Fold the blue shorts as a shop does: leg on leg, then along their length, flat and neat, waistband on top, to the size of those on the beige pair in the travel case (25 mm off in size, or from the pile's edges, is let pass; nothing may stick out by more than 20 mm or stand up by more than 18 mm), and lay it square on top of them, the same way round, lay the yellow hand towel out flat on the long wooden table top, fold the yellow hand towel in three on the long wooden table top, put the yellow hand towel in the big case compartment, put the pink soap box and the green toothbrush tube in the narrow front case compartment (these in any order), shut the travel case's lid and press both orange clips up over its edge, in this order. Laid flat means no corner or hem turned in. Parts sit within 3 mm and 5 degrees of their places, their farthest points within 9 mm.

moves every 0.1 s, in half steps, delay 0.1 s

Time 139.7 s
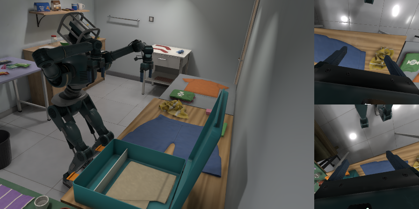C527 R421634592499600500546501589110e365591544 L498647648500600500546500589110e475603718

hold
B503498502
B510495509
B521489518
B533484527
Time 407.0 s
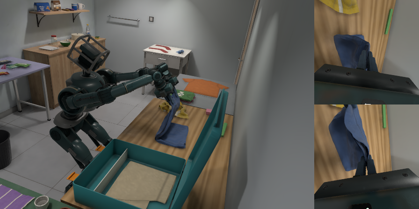C527 R543657574555583506582447476007e448633538 L552658608551585485572449453005e495647676

R485500505 L485500505 B508500500
R482500506 L482498506 B509500500
R481500505 L481500505 B510500500
R479500504 L478500505 B511501500
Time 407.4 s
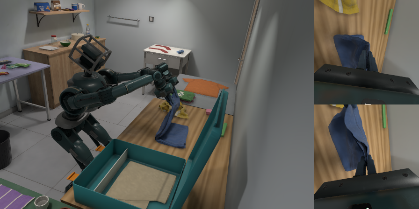C527 R543657574555583506582447476007e450632535 L552658608551585485572449453005e498648677

R475498506 L477500507 B512501501
R476498509 L477500507 B513500501
R474498508 L473500507 B514500500
R471498506 L470500507 B515500500
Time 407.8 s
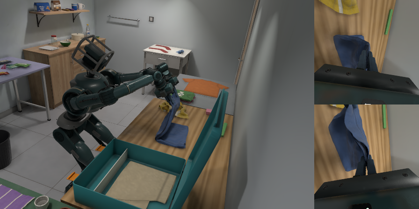C527 R543658574555583506582447476007e452631531 L553658609551585485572448454005e503648679

R470500507 L469502509 B516501500
R469500509 L469502509 B517500500
R467500508 L469500509 B517500500
R467500508 L469500509 B517500501
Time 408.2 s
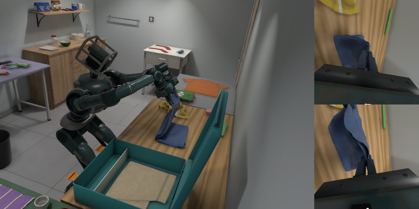C527 R543657574555583506582447476007e456630526 L553658609551585485572448454005e509649680

R467500508 L466500510 B517501501
R468500511 L466500510 B518501500
R467500508 L467500508 B518501500
R467498508 L467500508 B517500500
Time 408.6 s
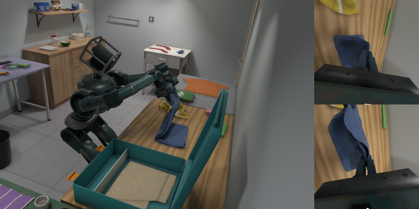C527 R543658574555583506582447476007e460629521 L553658609551585485572448454005e516649682

R466498510 L469500509 B517500500
R467498508 L469500509 B517500500
R470500507 L469500509 B516501500
R471502508 L470500507 B515501501
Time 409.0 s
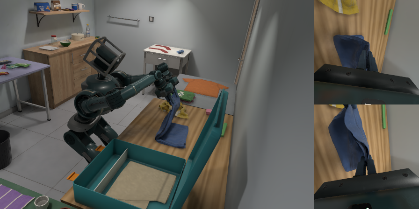C527 R543657574555583506582447476007e464628517 L553658609551585486572448454005e523650682

R471500508 L471498508 B515500501
R473500507 L474500508 B514500500
R475500506 L475500506 B513500500
R477498507e488490497 L477500507 B512500500
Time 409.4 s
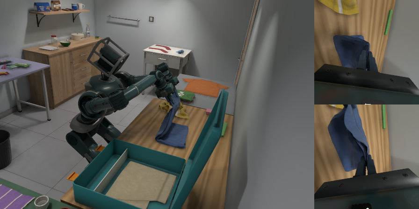C527 R544658574555583506582447476007e468628514 L553658609551585486572448454005e529650682

R480498506 L479500508 B511500500
R481500505 L481500505 B510500500
R484500504 L484498504 B509501500
R486500503 L486500503 B508501500
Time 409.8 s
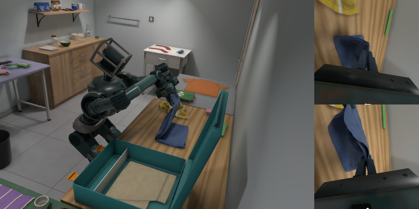C527 R544657574555583506582447476007e470626512 L553659609551585486572448454005e533650681

R489500503 L488500504 B506500500
R489500503 L491500504 B504500500
B503500500
R497498501 L497500501
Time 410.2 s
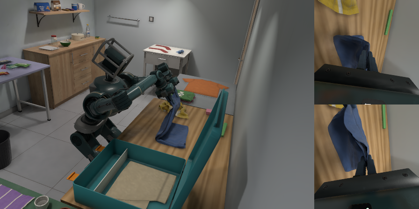C527 R544658574555583506582447476007e472626510 L553658609551585486572448454005e535649681

hold
hold
hold
hold
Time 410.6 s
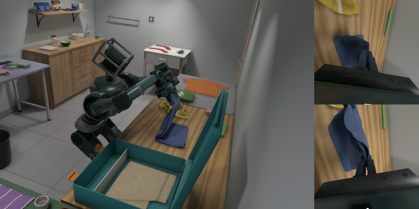C527 R544657574555583506582447476007e472626510 L553658609551585486572448454005e536649681

hold
hold
R512504496 L511504497501500503500e497490505
R527510491501500503500 L524512491e495484509
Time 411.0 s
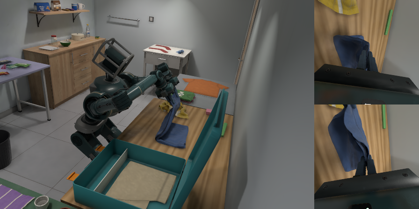C527 R544657574555583506582447476007e472626510 L554658609551585486572449454005e536649681

R544520485501500505500 L538520488501500505500e494480510
R554526484502502508500 L549526485502502508500e494478506
R557532483504502509500 L553530486503502511500e497484498
R557536483503500511500 L553534486503500511500e501498487
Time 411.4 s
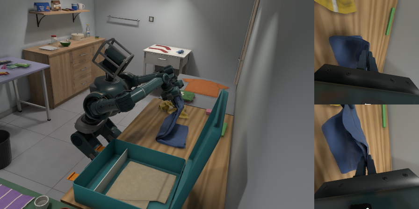C527 R552661572552585506584451476007e476629512 L560662606548587486574452453005e535646682

R554540484503500514500 L552538485503500514500
R553542486505500515500 L551542486505500515500
R549546485505500515500 L548546487505500515500
R546548486504500516500 L545548488505500515500
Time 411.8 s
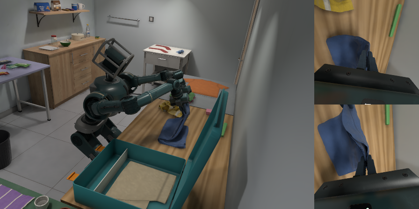C527 R565670568542590509588461474007e483634516 L573671603537592489579462451005e536647678

R542552488504500516500 L542550488506500518500
R541556490506500518500 L540552489506500518500
R537560490506500518500 L536556491506500518500
R534560490506500518500 L533558492506500518500
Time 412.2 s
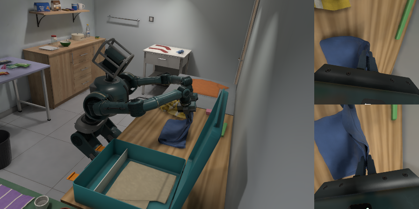C527 R574682565530594513593474473007e491641522 L581682600525596493583475450005e537651670

R529558492504500516500 L527558493504500516500
R525558494503500514500 L523556493503498514500
R519558495503500511500 L519556495504498512500
R516556496503502511500 L516554496505500510500
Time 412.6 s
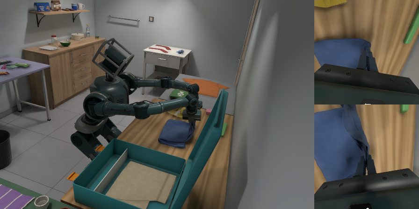C527 R579694564520597516595485472007e497648530 L587694599514599496585486450005e537656662

R512552496503502511500 L512550496504500509500
R508550498503500511500 L508546498502500508500
R505546499 L505542499502500508500
R505540499501500505500 L504540500
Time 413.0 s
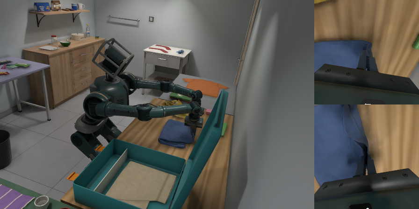C527 R582705563512598518596493472007e501655537 L589704598507600498586493449005e537660656

R503536499 L501536498502500504500
R502532501501500503500 L502532501
R501526498 L502524501501500503500
R501518498501500503500 L502518501
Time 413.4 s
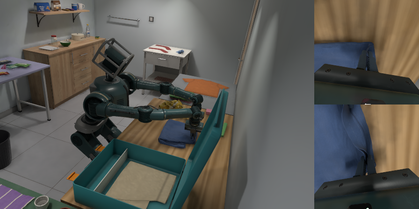C527 R582712563510598519596496472007e503660540 L590711598504600499586496449005e536664654

hold
L501510503502500501500
L501510503
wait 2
R502500501e498492499 L501502503e500496500
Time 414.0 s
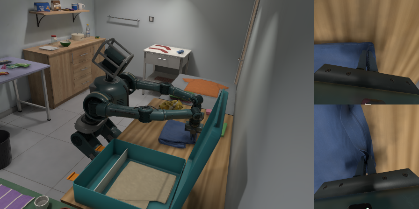C527 R582713563509598519596496472007e503661541 L590712598504600498586496449005e536664653

R502486501 L501488503
R500468500e498466499 L501472503e499468497
R500458500e498460499 L500458500e499460497
R500448500e498452499 L500448500e499450497
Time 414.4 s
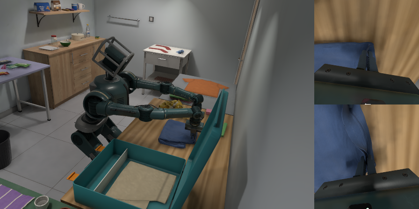C527 R582710563509598519596497472007e503657542 L590709598503600499586497449005e536662653

R500456500e500456500 L498456499e500456500
R500456500e500454500 L500456500e500454500
R500454500e500454500 L500454500e500454500
R500450500e500452500 L500450500e500452500
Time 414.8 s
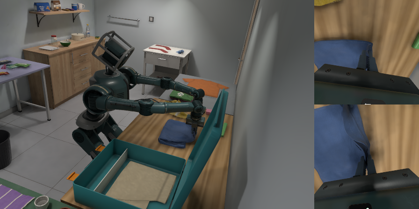C527 R582700563509598519596497472007e503648541 L590699598504600499586497449005e536652653

R500454500e500452500 L500454500e500454500
R500454500e500452500 L500456500e500454500
R500456500e500454500 L500458500e500454500
R500464500e499458497 L500464500e500458500
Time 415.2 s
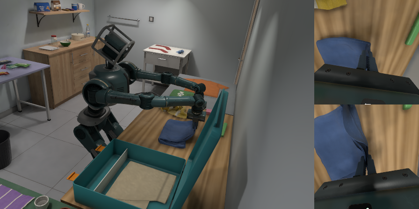C527 R582691563509598519596497472007e503638541 L590690598504600499586496449005e536642653

R500480500e498472499 L500478500e502476501
Re500492500 Le502492501
hold
hold
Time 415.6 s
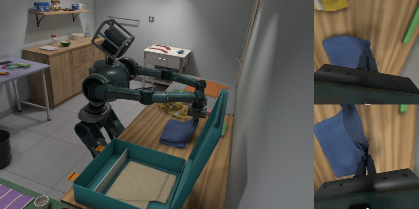C527 R582685563509598519596497472007e503632541 L590684598504600499586496449005e536636653

hold
hold
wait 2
R489488503499500497500 L489490503499502497500
R475476506499500495500 L474478508499502495500
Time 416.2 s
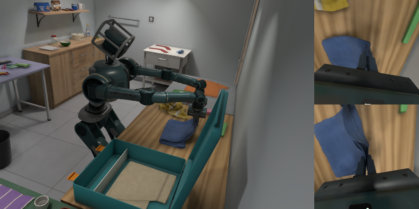C527 R582685563509598519596497472007e503632541 L590684598504600499586496449005e536636653

R459462510496500491500 L458464512498504492500
R447456514496500488500 L447456514498506492500
R438454516496500488500 L440454517496506491500
R436456517497500489500 L437454518497504489500
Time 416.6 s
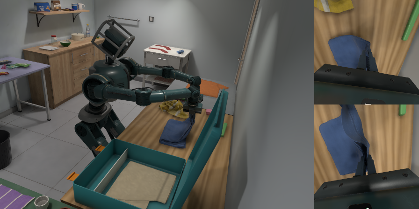C527 R575679565515597517595490472007e497626527 L582678600509600498584491447005e538635665

R435456519498500487500 L437456518497502489500
R435458519497500486500 L438456516496502488500
R435460519496498488500e460464462 L437460515496502488500
R435464519496498488500e463466468 L436464517496500488500
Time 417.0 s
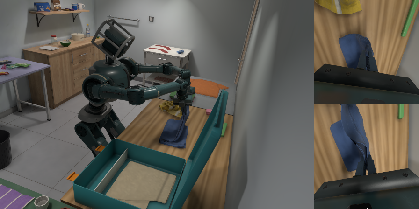C527 R561670569525596514594480472007e489619515 L569669604518598495582482445005e538632677

R432468519497500489500e464470471 L435468519497500489500
R429472520497500489500e466474475 L432472519497500489500
R427476519497500489500e467476477 L430476518497500489500
R427480519497500489500 L429478520497500489500
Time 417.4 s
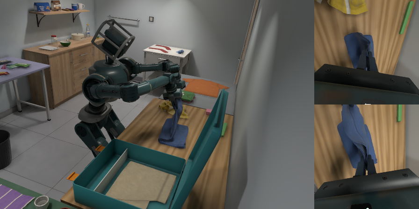C527 R547663573533594512592471473007e481613509 L556662608527596492580473446005e537629684

R426486521496500491500 L429486520496500491500e493484524
R426494521496500491500 L429494520498500492500
R427504519498500492500 L429504520498500492500
R430512518497500493500 L431512517499500495500
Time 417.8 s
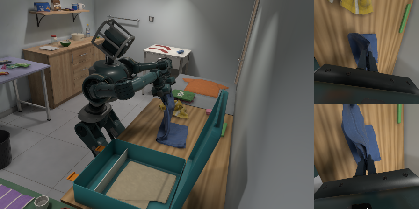C527 R532660577540591510589463473007e475609505 L541659612535593490577465447005e535626689

R441516516498500496500 L444516515498500496500
R457516513499500497500 L460516511499500497500
R478510505 L480510506
L492504502
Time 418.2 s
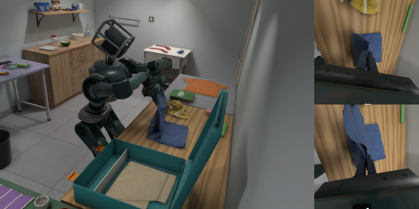C527 R519663581544589509588459474007e473608504 L529662615539592489576461447005e535627690

R500500500
hold
hold
hold
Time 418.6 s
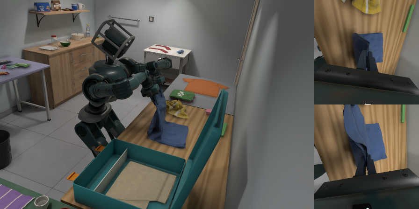C527 R518663581544589509588460474007e473608504 L528662615538592489576462447005e535627690

hold
hold
R500500500498500499500
hold
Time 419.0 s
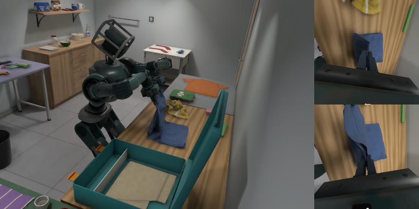C527 R518663581544589509588460474007e473608504 L528662615538592489576462447005e535627690

hold
hold
R515500495502500501500e498498499 L515500495
R533500492502500504500 L531500491501498503500
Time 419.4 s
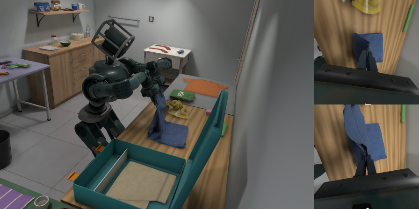C527 R519663581544589508587459474007e473608505 L528662615538592489576462447005e535627690

R553502486502500508500 L551502486500496507500
R564504483503498511500 L562504484501496510500
R568506481504500512500 L567506482502498513500
R565508481503500514500 L565510481503498514500
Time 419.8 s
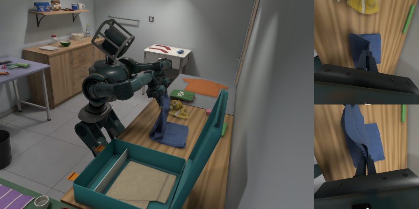C527 R528664578539591510590464474007e475610505 L538663613534593490579466448005e535628689

R564518483504500516500 L563518482504498516500
R564528483506500518500 L562528484506498518500
R562538484506500520500 L559538484505500519500
R557544483506500520500 L556544485505500519500
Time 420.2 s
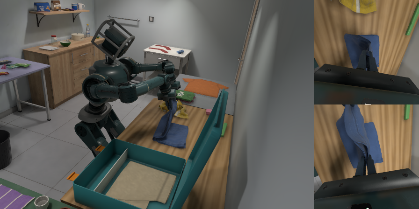C527 R542668574528595513593476473007e481615508 L551666609522597494583478448005e537631685

R553546486506500520500 L551546486505500519500
R551546486505500519500 L548548487507500519500
R548550487505500519500 L545550488506500518500
R545554488506500518500 L542554488506500518500
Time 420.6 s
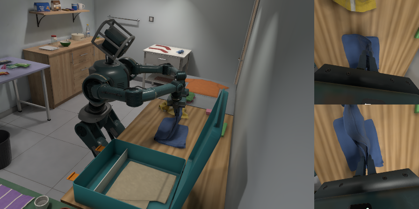C527 R553677571513598517596492472007e488622514 L562676606508600498585492448005e538635678

R540558489506500518500 L540556489506500518500
R534556490506500518500 L534558490506500518500
R529556492504502516500 L527556493505500515500
R525552494503502514500 L522554495504500512500
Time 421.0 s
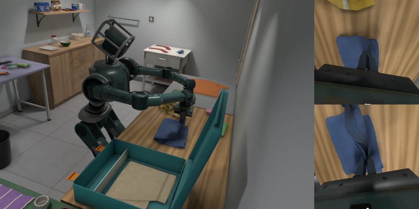C527 R562689569500598522596506472007e495631522 L570688604494600502585506448005e538640669

R520552494503500511500 L520550494503500511500
R518550494502500508500 L518550494504500509500
R515550495502500508500 L514548497502500508500
R512546496502500508500 L511546497503500507500
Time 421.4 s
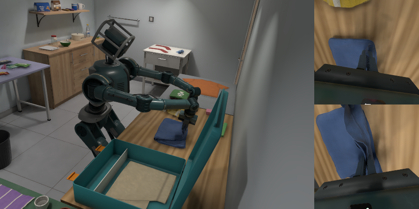C527 R566700568491597524595515472007e500638531 L574699603485599504584515448005e537645660

R507538497501500505500 L507538500503500507500
R503526499502500504500 L504528498501500505500
R500514500
L500504500
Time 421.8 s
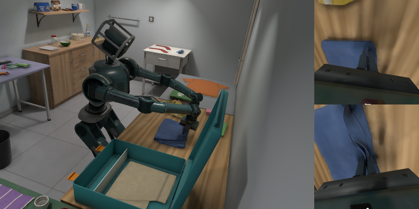C527 R568707567487596526594520472007e502644539 L576707602480598506583520448005e536648654

hold
hold
R505500499498500499500 L504500500
R511500497 L510500499499500497500
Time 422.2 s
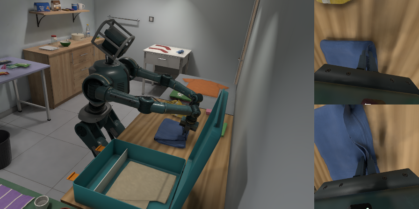C527 R568708567487596526594520473007e502644539 L576707602480598506583520448005e535648654

R515500495498500496500 L515500495499500495500
R518502494497500493500 L518502494500500493500
R519502495498500492500 L519502495500500493500
R519504495497500493500 L519504495498500492500
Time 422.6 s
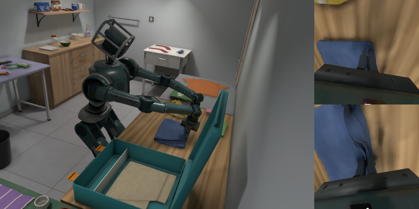C527 R571708566490596524595517472007e503644542 L578707601483598505584517448005e535648652

R520504494498500492500 L519504495498500492500
R520504494497500489500 L519506495496500491500
R521504492497500489500 L520506494497500489500
R520506494496500488500 L519506495497500489500
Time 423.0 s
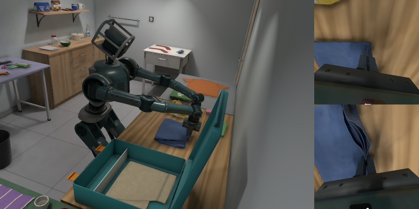C527 R575709565496597523595511472007e503644544 L582708600489599503585511448005e535647651

R516506496496500491500 L515506495497500489500
R512504496497502493500 L511504497
R507502500 L505504499498500496500
R503502499499500497500
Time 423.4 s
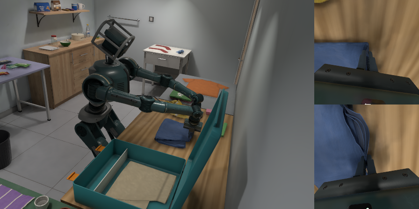C527 R578710564502598521596504472007e503645544 L585709599496600502585504448005e535648652

hold
hold
hold
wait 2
R505500499499500497506 L505500499499500497510
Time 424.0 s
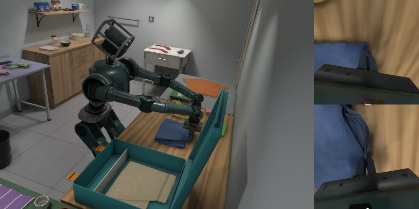C527 R578710564503598521596503472007e503645543 L586709599497600501585503448005e535648652

R509498496499500495518 L511500497499500495519
R512498496499500495500 L514500497500500493500
R514498497499500495516 L512498496500500493531
R515500498499500495500 L514498497497500493500
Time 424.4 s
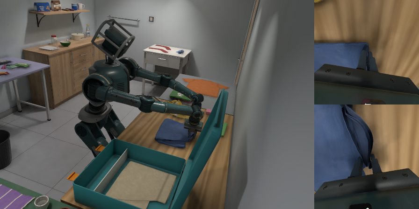C527 R580710564505598520596501472024e503644543 L587709599499600500585501448005e535648652

R515500498497500493513 L514500497497500493532
R516500496496500491500 L516500496496498491500
R518500494493500489510 L516500493496498488523
R519500493493500489500 L518500494496496488500
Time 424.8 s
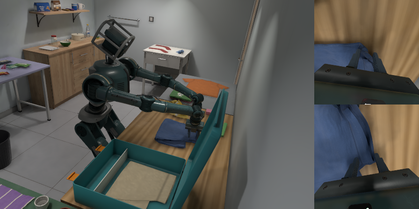C527 R583710563511598518596495472046e504645545 L590709598505600498585495448041e535648652

R519500495493500489505 L518500494496496488510
R520500494493500489500 L519500495497496489500
R519500495492502490500 L519500495497496489500
R520502494491502492500 L520502494496496491500
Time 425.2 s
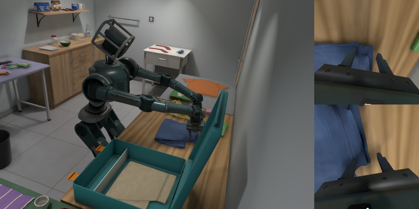C527 R587710562519597513595486472060e504644544 L594709597513599496586486451060e536648654

R521504496491502492500 L519502495496494491500
R521506496491502492500 L519504495496494491500
R519504495490502494500 L518504494496494491500
R512502496493500496500 L512502496
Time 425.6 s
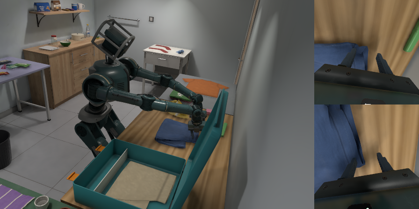C527 R591710561524597506594478472060e504645549 L598709596520598494587479455060e535648653

R505500499497500498500
L501500498498500499500
hold
hold
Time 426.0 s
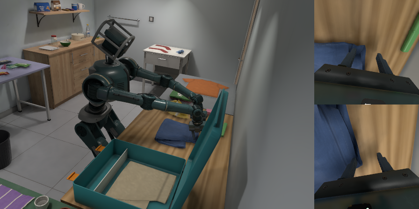C527 R593711560526596503593476473060e505646553 L600710595523597493587477456060e535648653

hold
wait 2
R499500502
hold
hold
